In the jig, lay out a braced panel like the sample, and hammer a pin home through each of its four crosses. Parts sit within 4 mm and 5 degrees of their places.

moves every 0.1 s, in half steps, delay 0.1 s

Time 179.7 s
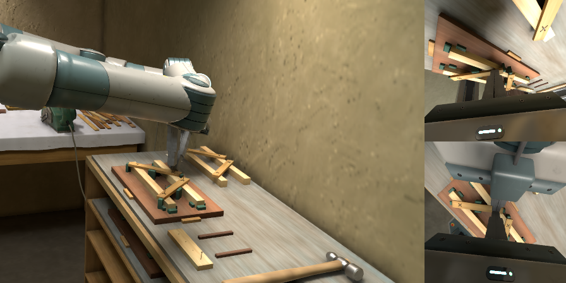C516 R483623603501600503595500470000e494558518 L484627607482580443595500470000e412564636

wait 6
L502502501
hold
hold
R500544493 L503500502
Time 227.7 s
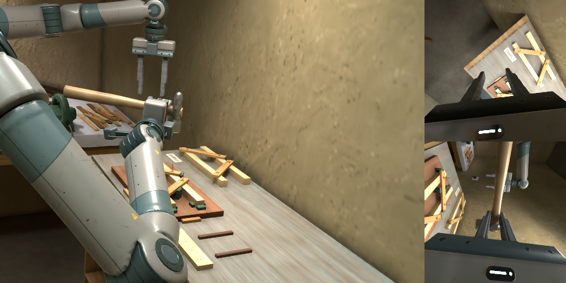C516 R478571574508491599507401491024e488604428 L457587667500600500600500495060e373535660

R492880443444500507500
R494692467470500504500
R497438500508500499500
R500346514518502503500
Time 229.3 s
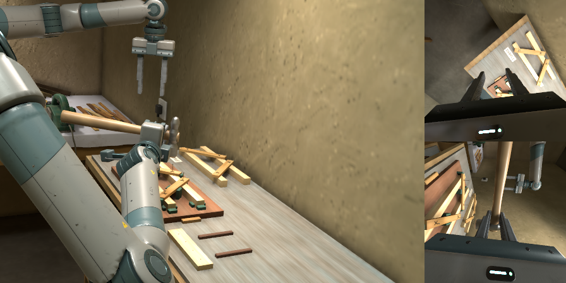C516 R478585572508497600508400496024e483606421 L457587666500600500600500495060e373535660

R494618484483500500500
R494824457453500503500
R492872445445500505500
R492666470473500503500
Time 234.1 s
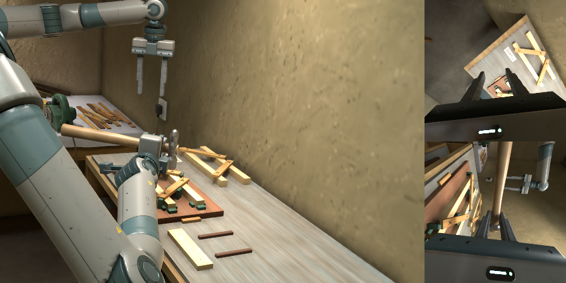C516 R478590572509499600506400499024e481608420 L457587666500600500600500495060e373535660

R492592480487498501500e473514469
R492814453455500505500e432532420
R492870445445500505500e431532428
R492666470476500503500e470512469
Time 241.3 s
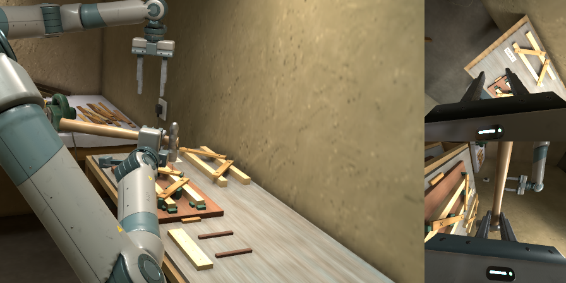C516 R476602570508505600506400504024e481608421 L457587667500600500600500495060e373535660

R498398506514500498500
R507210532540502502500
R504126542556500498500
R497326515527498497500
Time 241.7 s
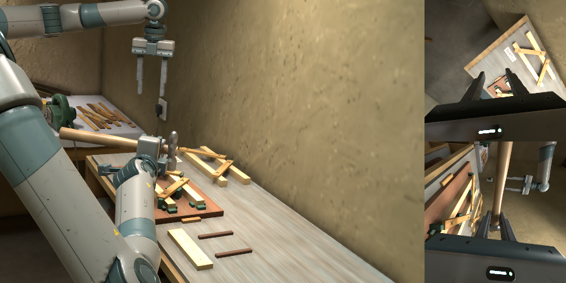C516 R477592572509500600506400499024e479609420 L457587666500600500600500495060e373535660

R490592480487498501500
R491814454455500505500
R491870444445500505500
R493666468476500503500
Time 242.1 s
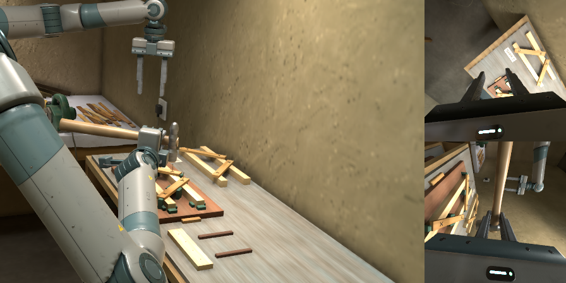C516 R476602571508505600506400504024e481608421 L457587667500600500600500495060e373535660

R498398506516500499500
R507210532540502502500
R506126543556500498500
R497324515527500497500
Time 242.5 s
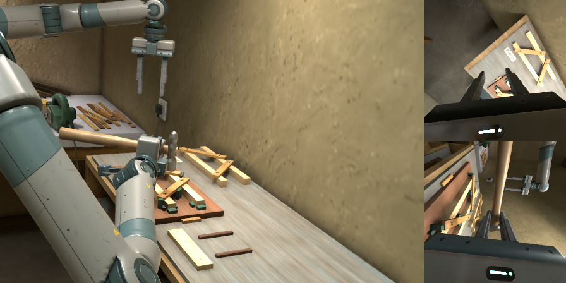C516 R477592572508499600506400499024e479609420 L457587666500600500600500495060e373535660

R490592480487500501500
R491812454455500505500
R491870444445500505500
R495666469474500501500
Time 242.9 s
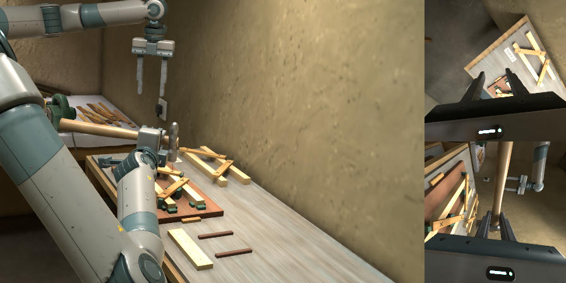C516 R476602571508505600506400504024e481608421 L457587667500600500600500495060e373535660

R497422500510500500500
R503352512517502504500
R500360514
R498432503
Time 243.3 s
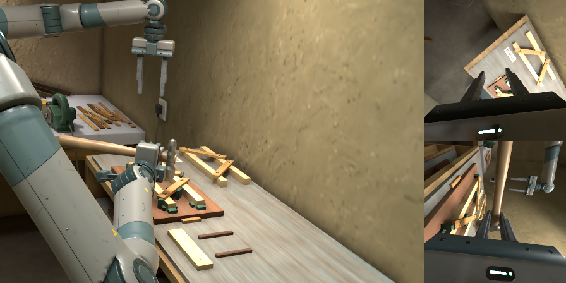C516 R476602570508506599507400505024e479609418 L457587667500600500600500495060e373535660

hold
hold
hold
hold
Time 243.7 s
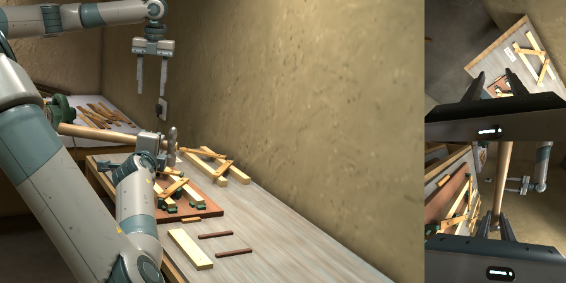C516 R476597570508502600506400502024e480608419 L457587666500600500600500495060e373535660

hold
hold
R498482499
R498466499501500498500
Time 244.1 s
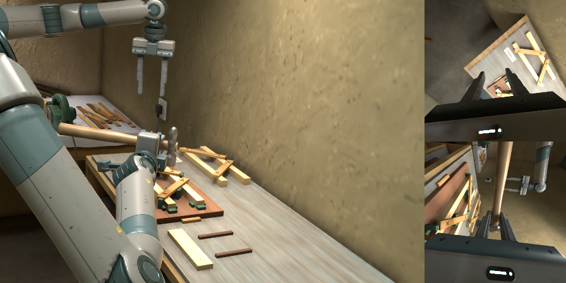C516 R476597570508502600506400502024e480608419 L457587667500600500600500495060e373535660

R500440510501502491500e533480526
R504422522498504482500e547474548
R505418541497506470500e554474573
R509426556493510461500
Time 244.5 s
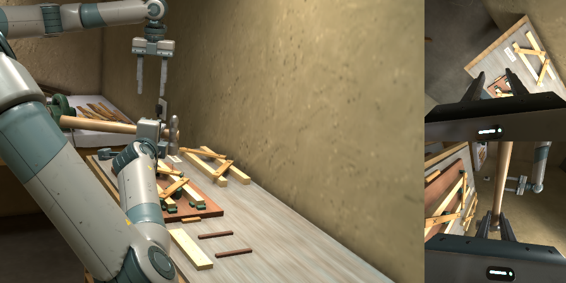C516 R477588572510503599500400503024e484605423 L457587666500600500600500495060e373535660

R511436564495510455500
R513444568495512452500
R513446568493512451500
R513446568493514451500
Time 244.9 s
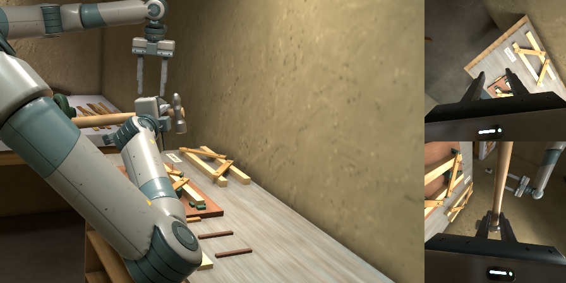C516 R479579583516503599476403507024e492602437 L457587667500600500600500495060e373535660

R513446568493512451500
R513446568493512451500
R513444568493512451500
R511444567493514451500
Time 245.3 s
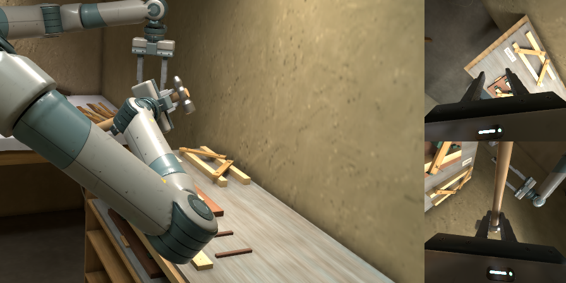C516 R481571594524502597451414514024e498597454 L457587667500600500600500495060e373535660

R511444567493514451500
R511446567493514451500
R511446567492512450500
R513446568493512451500
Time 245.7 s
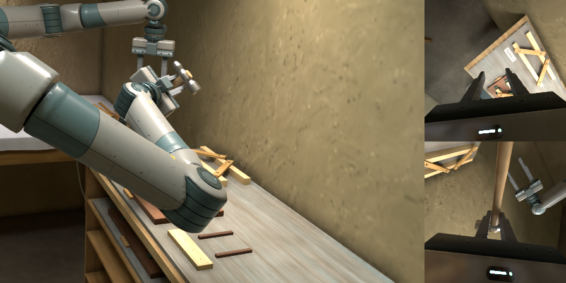C516 R483563606532499595431431522024e501590469 L457587667500600500600500495060e373535660

R512446563492512453500
R511450557493512458500
R506460543494510467500
R503470530497506476500
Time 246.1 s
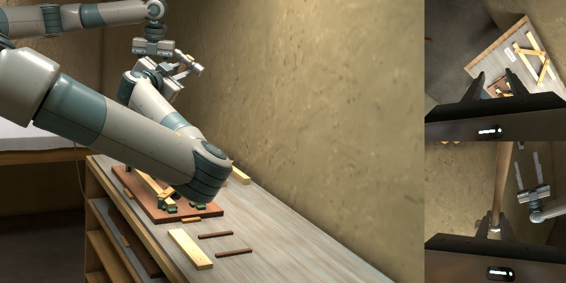C516 R485555616537494593418451530024e503581482 L457587667500600500600500495060e373535660

R501482516
R501490506500502493510
R501494498500500497504
hold
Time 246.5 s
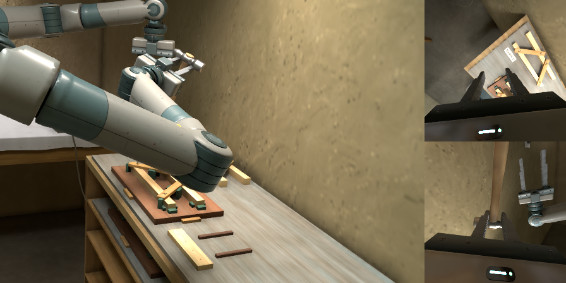C516 R486553620538492592415459532034e503578487 L457587667500600500600500495060e373535660

R498494496
hold
hold
R498496496501500498472
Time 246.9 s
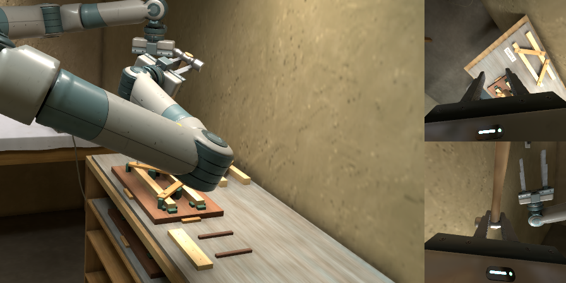C516 R486553620538493592415459532028e503577487 L457587667500600500600500495060e373535660

hold
R498498496500502500500
R495500497502500504500
R490504497503500510500
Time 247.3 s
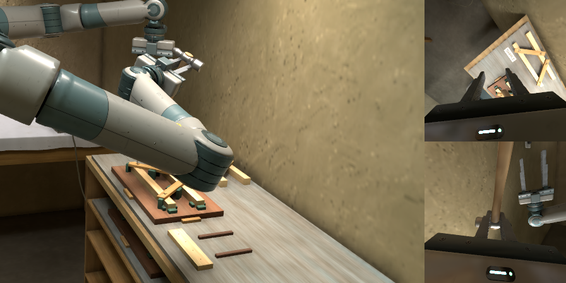C516 R486553620538493592415459532024e503578487 L457587667500600500600500495060e373535660

R482512497508500520500
R472518497511500530500
R464528499513500536500
R457532499514500542500
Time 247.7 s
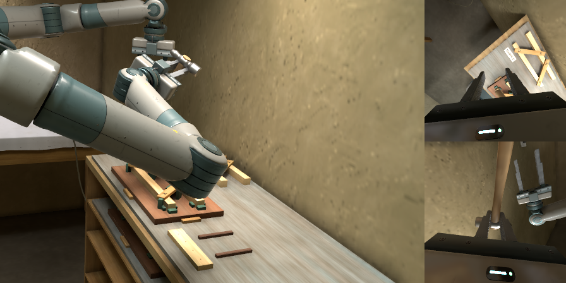C516 R483556620539494592420448531024e501582489 L457587667500600500600500495060e373535660

R457536499515500545500
R454536499515500548500
R454538499515500548500
R454538499517498549500
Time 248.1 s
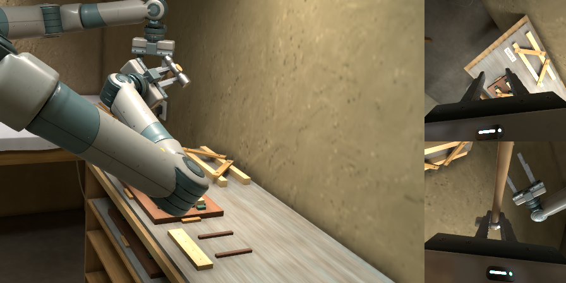C516 R476562620540497591436428526024e493593492 L457587667500600500600500495060e373535660

R454538499517500549500
R454536499517500549500
R452536498515500548500
R451536500515498548500
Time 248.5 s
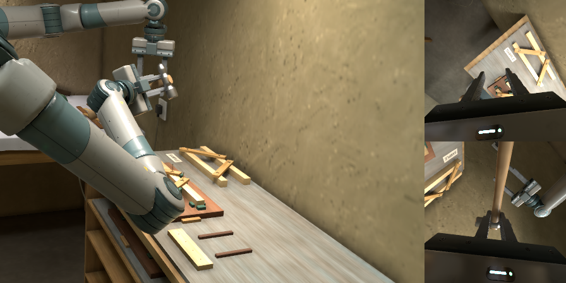C516 R469569621541500591458411519024e482605494 L457587667500600500600500495060e373535660

R451538500515498548500
R454538499515500548500
R454540499515500548500
R454546499516500546500e421552493
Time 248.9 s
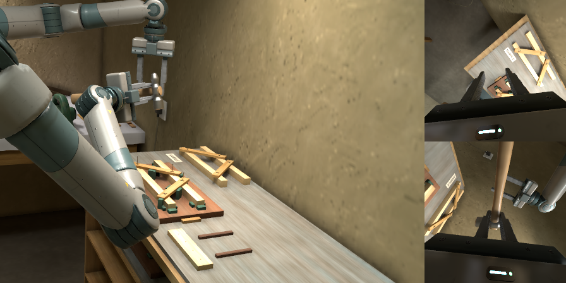C516 R462575621539504592483402511024e470615494 L457587667500600500600500495060e373535660

R458560500515500540500
R467572498511500533500
R477570498507500522500
R488554496
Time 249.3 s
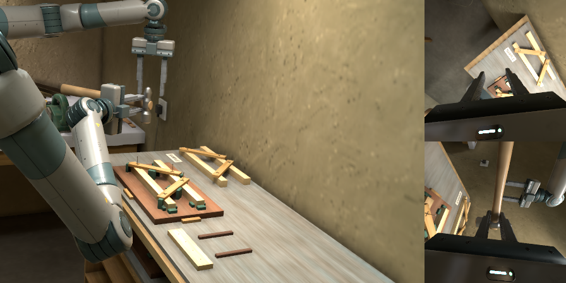C516 R456586622539506592505400504024e457623492 L457587667500600500600500495060e373535660

R495532497
hold
hold
hold
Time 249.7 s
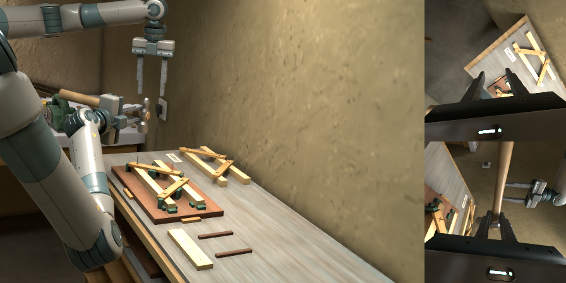C516 R455591622538506592508400503024e453627489 L457587667500600500600500495060e373535660

hold
R498496496
hold
R499494494
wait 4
R508354513527500490500
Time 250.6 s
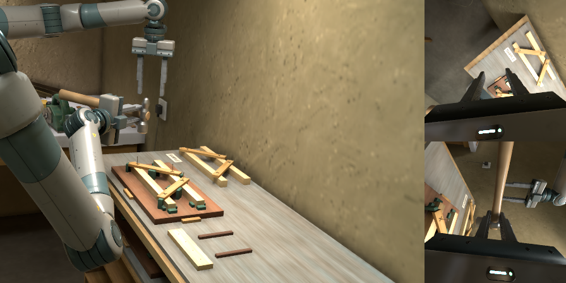C516 R455591622538506592508400504024e453627488 L457587667500600500600500495060e373535660

R513258524543500484500
R506374509526500491500e514476542
R493612483488500506500e480530449
R483822458457500519500e449574372
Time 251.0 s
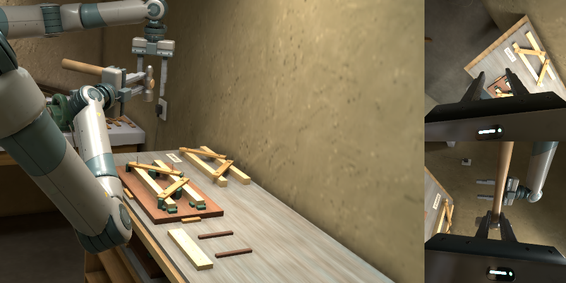C516 R456570625538492592503401490024e456622497 L457587667500600500600500495060e373535660

R480872449449500523500e439572368
R488664472477500511500e473530441
R501396506513500495500e519480536
R515208530538500488500e555438613
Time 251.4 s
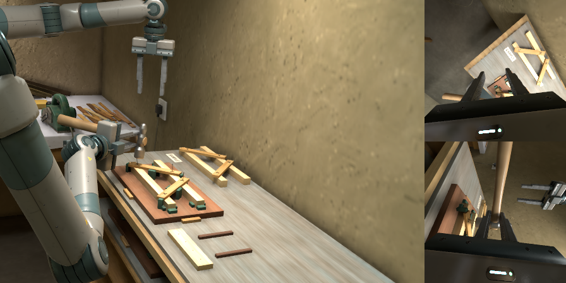C516 R454610619538510592509401507025e448632480 L457586666500600500600500495060e373535660

R517128542554500480500e563416646
R505328513526500491500
R491594479489500505500
R481814454457500519500
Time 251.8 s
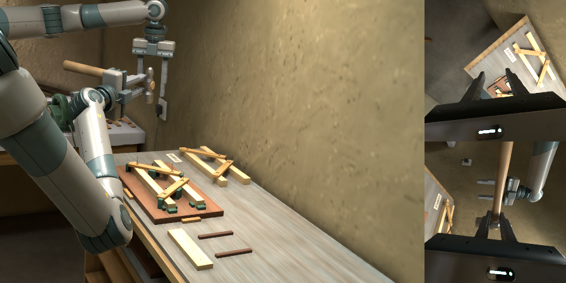C516 R456571625538492592503401490024e456622497 L457587667500600500600500495060e373535660

R478868448449500520500e439568368
R488662472476500510500e476526444
R501396506513500495500e520478537
R517210532538500488500e555438613
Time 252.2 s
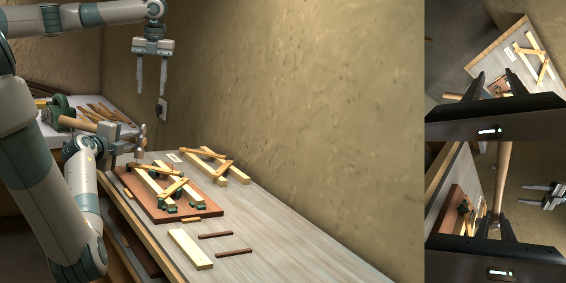C516 R454610619538511592509401508025e448632480 L457586666500600500600500495060e373535660

R519128543554500480500e561416645
R505328513526500491500e528462564
R489592477489500505500e481526457
R479814453457500519500e445572377
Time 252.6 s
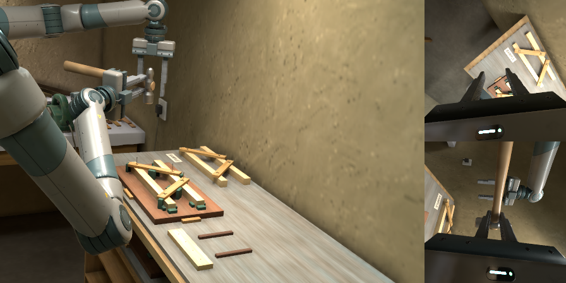C516 R456571625538492592503401490024e456622497 L457587667500600500600500495060e373535660

R478868448450500521500e440570371
R490664473477500511500
R503396507513500495500
R517210532538500488500
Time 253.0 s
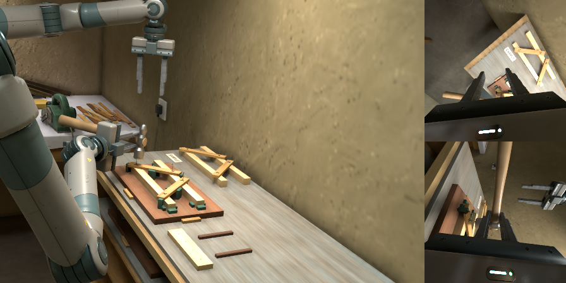C516 R454610619538510592509401507025e448632480 L457586666500600500600500495060e373535660

R518128540554500480500e561416645
R505326513526500491500
R489592477489500505500
R481814454457500519500e447568378
